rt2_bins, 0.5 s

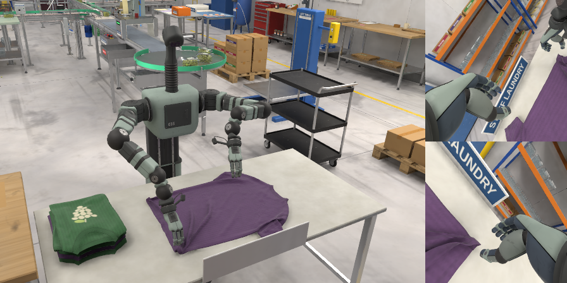R 610 -217 883, -1 -1 -100, 100 1 -1, 41, tips 13 13 105, 18 65 105, 3 66 105, -10 66 102. L 547 79 1085, 16 -5 -99, -92 36 -17, 35, tips 12 -16 104, 18 -63 105, 4 -63 105, -10 -64 103. Base. Camera 1772 -693 1925, -79 43 -43, 47 88 2

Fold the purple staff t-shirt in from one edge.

0 128 128 128 128 128 128 126 128 128 128 128 128 128 128 128 128 128 128 128 128 128 105 128 128 128 146 128 128 128 128 128 128 128 128 128 128 128 128 128 128 128
